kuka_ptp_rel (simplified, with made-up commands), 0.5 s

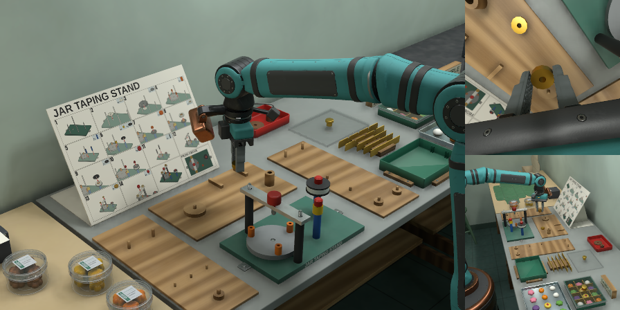R joints 2 6 98 0 76 -52, 710 -18 122, 0 0 -100, -77 63 0, 28. Base. Camera -201 1247 997, 52 -71 -48, -81 -59 0

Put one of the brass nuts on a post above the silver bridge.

PTP_REL {A1 -4.23, A2 -5.24, A3 3.05, A4 -0.07, A5 2.02, A6 -54.91}
GRIP(0.1)
